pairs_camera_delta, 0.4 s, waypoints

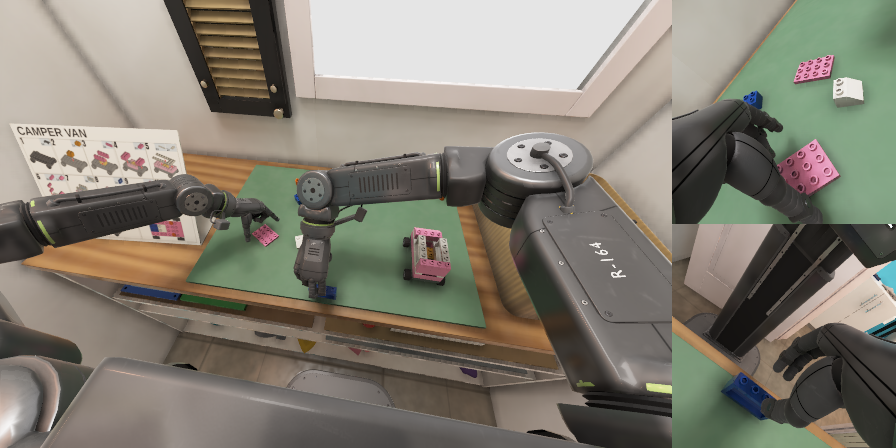R -31 123 480, 0 62 78, -17 77 -61, 27, tips 13 19 104, 20 60 105, 5 59 105, -8 34 56, -18 33 51. L -203 11 618, 10 69 72, -67 58 -46, 58, tips 13 9 104, 15 -88 105, 4 -37 69, -9 -34 55, -18 -33 50. Base. Head 8 51. Camera 538, 0 -62 -78

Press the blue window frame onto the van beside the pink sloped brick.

R: position x=+0 y=+4 z=+3 grip=+1 thumb thumb_x=+0 thumb_y=+0 thumb_z=+0 index index_x=+0 index_y=+0 index_z=-1 middle middle_x=+0 middle_y=-1 middle_z=+0 ring ring_x=+0 ring_y=+0 ring_z=-1 little little_x=+0 little_y=+1 little_z=-1 | L: position x=+0 y=+0 z=+0 rotation rx=+0.1 ry=+0.2 rz=+0.9 grip=-4 thumb thumb_x=+0 thumb_y=-6 thumb_z=-1 index index_x=-3 index_y=+4 index_z=+0 middle middle_x=+1 middle_y=+0 middle_z=-6 little little_x=+0 little_y=+0 little_z=+0 | base forward=+0 left=-1 turn_left=+0.0 | head pan=-0.1 tilt=+0.0
